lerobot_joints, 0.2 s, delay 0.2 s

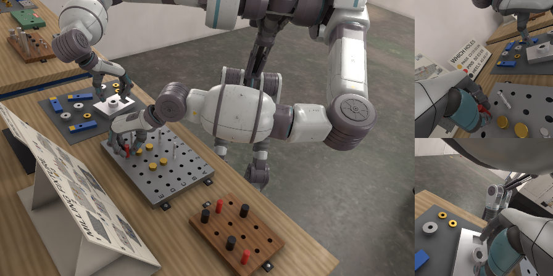R joints -47 56 59 125 106 -105 -118, 195 -541 67, -1 1 -100, -58 82 2, 48, tips 21 24 153, 34 92 155, 9 92 154. L joints 95 -3 -93 94 67 -49 10, 464 -423 61, -2 -7 -100, 0 100 -7, 4, tips 21 -47 153, 34 -73 155, 8 -70 155. Torso joints 482. Camera 1188 -231 755, -76 4 -64, -4 99 12
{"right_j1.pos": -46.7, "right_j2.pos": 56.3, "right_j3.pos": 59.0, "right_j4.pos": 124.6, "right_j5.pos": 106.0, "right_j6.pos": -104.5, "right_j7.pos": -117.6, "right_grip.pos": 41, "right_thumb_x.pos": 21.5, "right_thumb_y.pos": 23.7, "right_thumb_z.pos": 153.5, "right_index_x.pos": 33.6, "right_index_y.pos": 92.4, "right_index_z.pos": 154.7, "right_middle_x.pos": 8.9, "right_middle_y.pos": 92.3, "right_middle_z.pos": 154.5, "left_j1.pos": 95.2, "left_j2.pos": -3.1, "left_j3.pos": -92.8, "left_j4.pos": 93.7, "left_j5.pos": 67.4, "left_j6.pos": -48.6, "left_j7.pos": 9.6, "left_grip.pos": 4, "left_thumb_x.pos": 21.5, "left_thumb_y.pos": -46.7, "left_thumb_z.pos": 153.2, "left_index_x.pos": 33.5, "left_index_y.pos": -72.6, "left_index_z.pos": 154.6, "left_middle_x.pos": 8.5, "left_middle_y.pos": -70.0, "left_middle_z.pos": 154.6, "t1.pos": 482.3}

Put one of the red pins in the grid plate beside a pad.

{"right_j1.pos": -46.7, "right_j2.pos": 56.3, "right_j3.pos": 59.0, "right_j4.pos": 124.6, "right_j5.pos": 106.0, "right_j6.pos": -104.5, "right_j7.pos": -117.6, "right_grip.pos": 41, "right_thumb_x.pos": 21.6, "right_thumb_y.pos": 23.4, "right_thumb_z.pos": 153.5, "right_index_x.pos": 33.6, "right_index_y.pos": 92.4, "right_index_z.pos": 154.3, "right_middle_x.pos": 8.8, "right_middle_y.pos": 91.8, "right_middle_z.pos": 154.5, "left_j1.pos": 94.9, "left_j2.pos": -3.1, "left_j3.pos": -92.9, "left_j4.pos": 93.6, "left_j5.pos": 67.2, "left_j6.pos": -48.4, "left_j7.pos": 9.5, "left_grip.pos": 0, "left_thumb_x.pos": 21.8, "left_thumb_y.pos": -56.9, "left_thumb_z.pos": 150.0, "left_index_x.pos": 32.3, "left_index_y.pos": -67.1, "left_index_z.pos": 152.8, "left_middle_x.pos": 8.3, "left_middle_y.pos": -65.3, "left_middle_z.pos": 152.5, "t1.pos": 482.3}
